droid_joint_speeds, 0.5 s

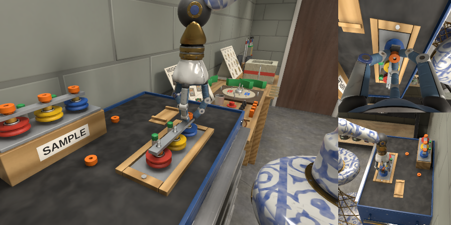R joints 64 25 73 119 -29 57 -134, 427 -18 74, 0 0 -100, -93 38 0, 23, tips 0 -19 147, 18 9 147, -16 11 147. Torso joints 575. Base. Camera 236 433 295, 44 -80 -41, -87 -49 1

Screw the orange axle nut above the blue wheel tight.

[-0.41, -0.27, -0.57, 0.00, 0.38, -0.11, 1.86, 0.96, 0.000, 0.026, -0.013, -0.033, -0.019, -0.020, 0.031, -0.020, -0.022, 0.000, 0.000, 0.000, 0.000]
